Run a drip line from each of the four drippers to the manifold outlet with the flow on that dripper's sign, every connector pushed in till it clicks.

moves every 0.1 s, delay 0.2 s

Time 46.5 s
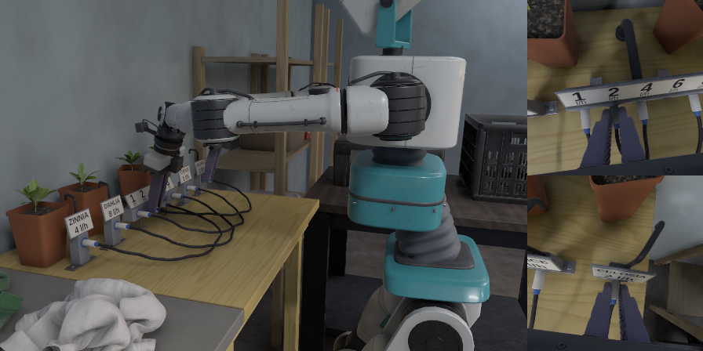C513 R454592619473595514530495595012e545524618 L429592537473594521529487595012e478523456

R490499503501500504500 L489498503502500503500
R499500500500500501500 L498499500501500501500
R501500500500500500500 L500500500500500500500
R501500500500500500520 L500500500500500500520
hold
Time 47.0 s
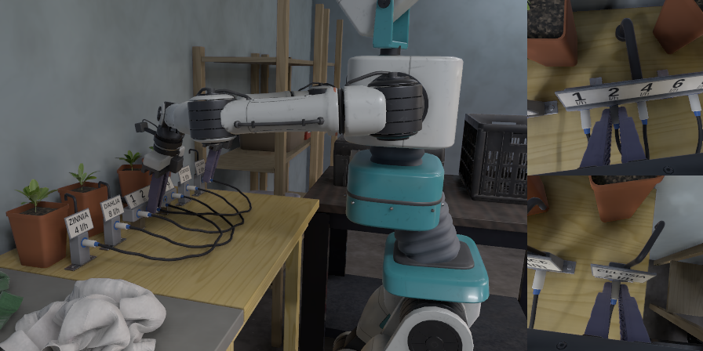C513 R454592619473595514530495595012e546524619 L429592537474594521529487595012e477522455

hold
hold
hold
hold
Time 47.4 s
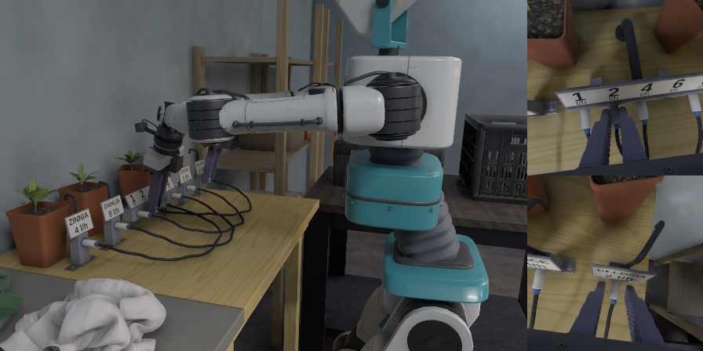C513 R454592619473595514530495595032e547524620 L428592537474594521529487595025e477522455

hold
hold
R502495499 L502494498
R505487497 L505487496
R510475495 L510476494
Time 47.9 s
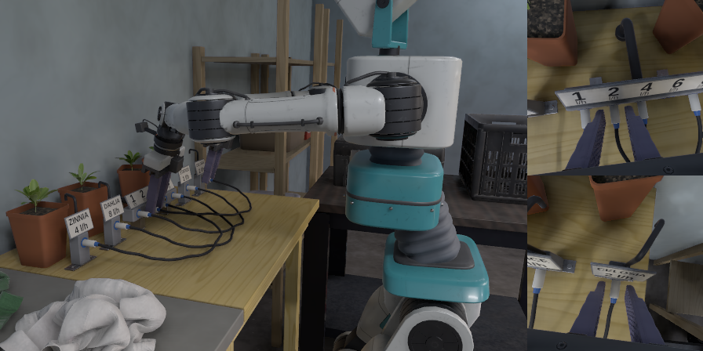C513 R454592619473595514530495595032e547524620 L429592537474594521529487595032e477522455

R517467494e516482510 L517467493
R525464492e521482512 L525463491
R531465490 L531464490
R532470490 L532471491
